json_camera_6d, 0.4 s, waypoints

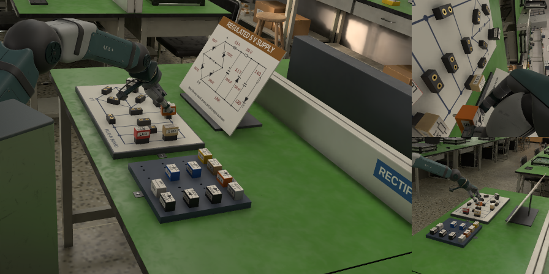R -108 -86 1447, 53 69 49, -28 -40 87, 8, tips 16 30 124, 16 62 125, 7 45 62. Base. Camera 664, 10 -89 -44
{"arm": {"position": [-0.108, -0.086, 1.447], "rotation": [-0.802, 0.597, 0.021, -0.276, -0.402, 0.873], "gripper": 0.008, "thumb": [0.016, 0.030, 0.124], "index": [0.016, 0.062, 0.125], "middle": [0.007, 0.045, 0.062]}, "base": [0.000, 0.000, 0.000]}

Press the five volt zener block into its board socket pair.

{"arm": {"position": [-0.168, -0.118, 1.498], "rotation": [-0.758, 0.650, -0.048, -0.385, -0.388, 0.837], "gripper": 0.000, "thumb": [0.021, 0.068, 0.105], "index": [0.023, 0.024, 0.104], "middle": [0.007, 0.045, 0.062]}, "base": [0.000, 0.000, 0.000]}
